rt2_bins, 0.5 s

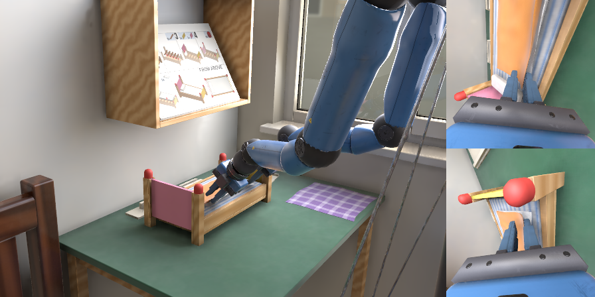R 581 -249 843, 64 -3 -77, -77 4 -64, 17. L 591 -45 843, 64 -3 -76, -76 4 -65, 17. Base. Camera -145 1046 1399, 52 -80 -29, -84 -55 2

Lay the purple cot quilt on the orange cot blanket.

0 117 129 140 129 131 128 208 117 128 140 127 132 128 210 128 128 128
